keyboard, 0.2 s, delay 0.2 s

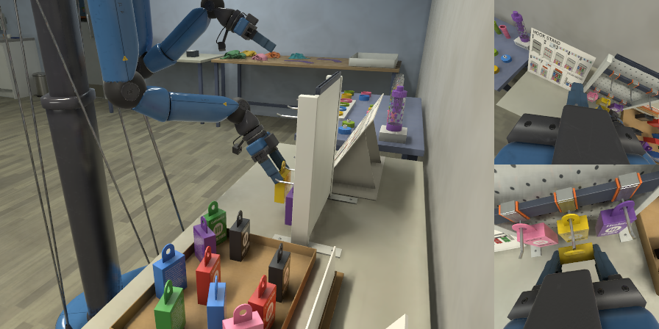R 99 438 995, 57 79 -24, -39 0 -92, 60. L 76 103 1243, 83 54 -14, -13 -7 -99, 0. Base. Camera 1301, 0 38 93, 100 0 0

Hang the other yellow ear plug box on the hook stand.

R> d8 f4 s4 x6
